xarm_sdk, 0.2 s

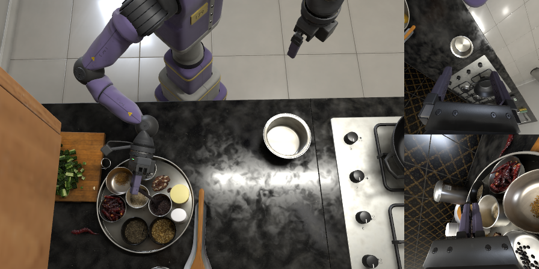R 270 -475 89, 52 -81 -27, -58 -10 -81, 3. L 379 -5 416, 0 0 -100, 0 100 0, 68. Camera 522 -465 1084, -22 22 -95, 72 69 0
right.set_servo_cartesian([270.0, -475.1, 88.9, -108.7, -31.4, -137.6])
right.set_gripper_position(38)
left.set_servo_cartesian([379.4, -4.9, 415.8, 179.9, -0.2, -180.0])
left.set_gripper_position(850)

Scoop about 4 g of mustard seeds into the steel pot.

right.set_servo_cartesian([258.5, -476.8, 84.1, -103.0, -23.6, -140.2])
right.set_gripper_position(0)
left.set_servo_cartesian([378.7, -4.8, 416.2, 179.9, -0.1, -180.0])
